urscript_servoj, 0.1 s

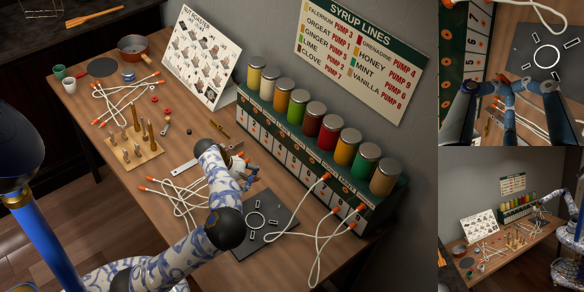R joints 33 46 83 112 93 -73 100, 561 125 155, 54 -19 -82, -77 27 -57, 1, tips 0 -7 128, 9 3 134, -10 3 134. Torso joints 513. Base. Camera -20 -502 1324, 38 53 -76, 81 -59 0
servoj([0.5823, 0.8096, 1.4432, 1.9604, 1.6261, -1.2668, 1.7537])
rq_move(253)
set_thumb([0.000, -0.007, 0.128])
set_index([0.009, 0.003, 0.134])
set_middle([-0.010, 0.003, 0.134])
set_torso([0.513])
set_base([0.000, 0.000, 0.0000])

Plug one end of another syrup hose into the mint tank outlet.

servoj([0.7401, 0.7566, 1.5268, 2.0059, 1.6807, -1.2443, 1.6972])
rq_move(248)
set_thumb([0.000, 0.002, 0.123])
set_index([-0.013, -0.007, 0.114])
set_middle([0.011, -0.006, 0.115])
